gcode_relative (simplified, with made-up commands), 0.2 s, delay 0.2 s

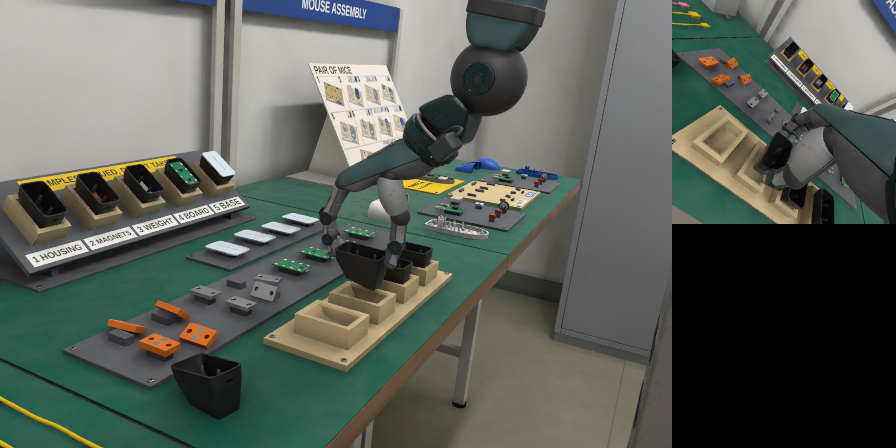R 73 -453 83, 0 0 -100, 0 -100 0, 53, tips 15 12 125, 24 80 125, 6 80 125. Base. Camera 705 -169 310, -86 -44 -28, -47 88 8

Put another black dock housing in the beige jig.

G91 G1 X-0.3 Y1.2 Z-14.0 A0.2 B-0.4 C-0.5 S38.2
